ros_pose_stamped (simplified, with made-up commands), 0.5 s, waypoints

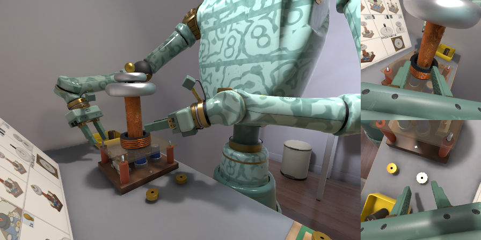R 480 -295 847, -28 38 -88, 81 59 0, 44. L 379 -53 929, 53 -80 -27, -84 -55 -2, 44. Base. Camera 589 339 1046, -59 -77 -23, -79 61 -2
right_pose: {position: {x: 0.4796, y: -0.2954, z: 0.8466}, orientation: {x: -0.439, y: -0.864, z: -0.110, w: 0.219}}
right_gripper: {position: 0.0436}
left_pose: {position: {x: 0.3791, y: -0.0526, z: 0.9285}, orientation: {x: 0.700, y: -0.385, z: 0.534, w: 0.279}}
left_gripper: {position: 0.0438}
base: {forward: 0.0000, left: 0.0000, turn_left: 0.000}

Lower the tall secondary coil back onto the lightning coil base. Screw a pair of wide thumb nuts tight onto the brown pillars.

right_pose: {position: {x: 0.4803, y: -0.2960, z: 0.8460}, orientation: {x: -0.439, y: -0.864, z: -0.110, w: 0.219}}
left_pose: {position: {x: 0.4166, y: 0.0310, z: 0.8673}, orientation: {x: 0.782, y: -0.520, z: 0.294, w: 0.176}}
base: {forward: 0.0000, left: 0.0001, turn_left: 0.000}
